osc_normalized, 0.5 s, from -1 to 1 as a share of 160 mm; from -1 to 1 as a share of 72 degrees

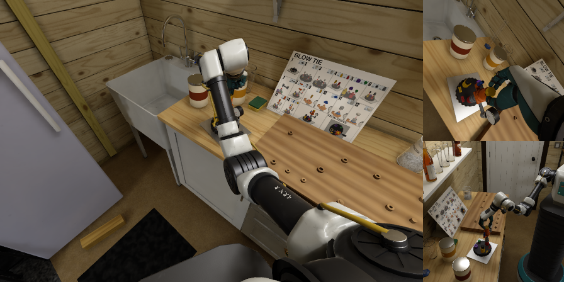R 611 -314 1132, 0 0 -100, 84 -55 0, 23, tips 15 28 125, 24 66 126, 6 66 126, -10 41 66, -22 39 60. Base. Head -21 48. Camera 66 -33 1548, 62 -24 -75, -36 -93 0

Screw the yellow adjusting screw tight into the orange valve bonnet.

[0.001, 0.009, -0.001, 0.000, 0.005, -0.352, 0.91, 0.023, 0.163, -0.068, -0.011, -0.067, -0.026, -0.005, -0.072, -0.036, 0.000, 0.000, -0.020, 0.004, 0.000, -0.019, 0.000, 0.000, 0.000, 0.000, 0.000]
